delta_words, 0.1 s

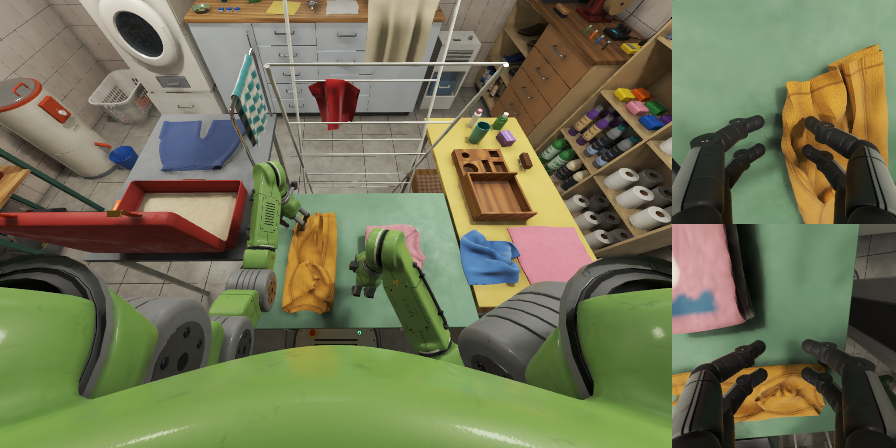R 75 675 168, -11 99 0, -9 -1 -100, 40, tips 19 -28 146, 18 28 147, -18 28 147, -18 -28 147. L -152 744 399, 15 99 -5, 93 -16 -34, 43, tips 19 30 147, 18 -30 147, -18 -30 146, -18 30 147. Base. Head 0 62. Camera 1599, 0 88 47, 100 0 0

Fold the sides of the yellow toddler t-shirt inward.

R right 0 open 1t500501500i500500500m500500500r500500500 L right 1 down 10 away 2 tipaway 0 open 1t500500500i500500500m500500500r500500500 B500500500
